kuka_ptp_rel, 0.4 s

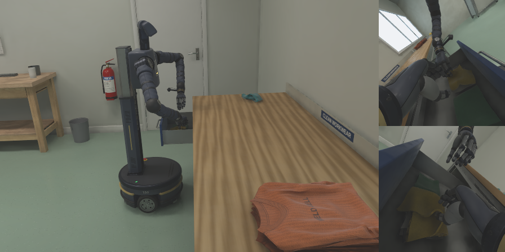R joints 22 51 -82 109 77 -11 -49, 284 -54 662, 7 34 -94, 20 92 34, 24, tips 15 28 124, 21 67 125, 4 67 125, -13 65 122, -28 67 110. L joints 80 58 -139 125 39 8 4, 268 96 768, 1 -37 -93, -3 93 -37, 44, tips 15 -18 125, 21 -77 126, 4 -76 125, -13 -77 121, -27 -79 109. Torso joints 665. Base. Camera 479 -2319 1490, -5 94 -34, 100 4 -4

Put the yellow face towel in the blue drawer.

R: PTP_REL {A1 0.94, A2 0.67, A3 -1.42, A4 0.08, A5 2.31, A6 0.95, A7 -1.93}
R: GRIP(14.7)
R: SET_thumb({thumb_x 0.1, thumb_y 5.7, thumb_z -1.0})
R: SET_index({index_x 0.0, index_y -2.2, index_z 0.0})
R: SET_middle({middle_x 0.1, middle_y -2.9, middle_z 0.0})
R: SET_ring({ring_x 0.0, ring_y -4.8, ring_z 0.0})
R: SET_little({little_x -0.1, little_y -4.9, little_z 0.0})
L: PTP_REL {A1 0.11, A2 0.04, A3 -0.04, A4 0.11, A5 0.01, A6 -0.05, A7 0.03}
L: GRIP(43.9)
